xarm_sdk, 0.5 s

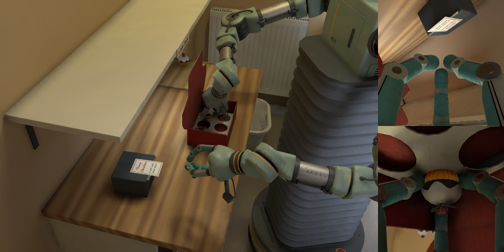R 510 -104 44, 14 -45 -88, 96 -17 24, 49, tips 0 -31 146, 29 17 146, -28 17 146. L 634 290 164, 66 -56 -50, 65 76 0, 8, tips 0 12 147, 10 -6 147, -10 -5 147. Base. Camera 746 988 886, -11 -76 -64, -99 14 1
right.set_servo_cartesian([509.8, -103.7, 44.3, 165.1, 24.0, 73.6])
right.set_gripper_position(291)
right.move_thumb(0.0, -31.0, 146.2)
right.move_index(28.5, 16.5, 146.2)
right.move_middle(-28.4, 17.0, 145.9)
left.set_servo_cartesian([633.8, 290.2, 164.1, 179.7, 60.1, 139.2])
left.set_gripper_position(46)
left.move_thumb(0.0, 12.3, 147.1)
left.move_index(9.9, -5.7, 146.6)
left.move_middle(-10.4, -5.4, 146.5)
base.move(0.0, 0.0, 0.0)

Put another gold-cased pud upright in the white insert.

right.set_servo_cartesian([506.2, -104.9, 90.6, 165.1, 24.6, 73.6])
right.set_gripper_position(301)
right.move_thumb(0.0, -33.0, 146.2)
right.move_index(29.1, 16.7, 146.2)
right.move_middle(-27.9, 17.0, 145.8)
left.set_servo_cartesian([633.9, 290.2, 164.2, 179.6, 60.0, 139.1])
left.set_gripper_position(49)
left.move_thumb(0.0, 12.1, 147.2)
left.move_index(10.0, -6.2, 146.7)
left.move_middle(-10.8, -5.6, 146.7)
base.move(0.0, -0.1, 0.0)
